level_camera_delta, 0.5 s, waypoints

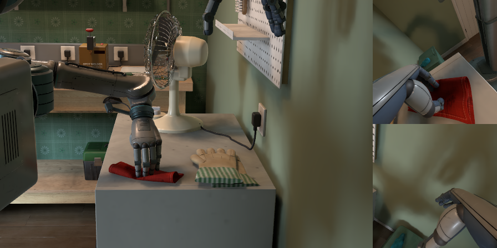R 96 76 866, 0 100 0, 100 0 4, 93, tips 15 -10 122, 21 103 119, 4 105 123, -13 105 119, -28 101 98. L -114 485 1271, 1 100 0, -20 1 98, 27, tips 16 -27 122, 21 -69 123, 4 -69 122, -13 -69 119, -28 -71 108. Camera 501, 0 27 96, 100 -2 0

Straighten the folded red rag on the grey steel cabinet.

R500501501 L504502498500543500486t500491498i500504500m500503500r500505500l500505500
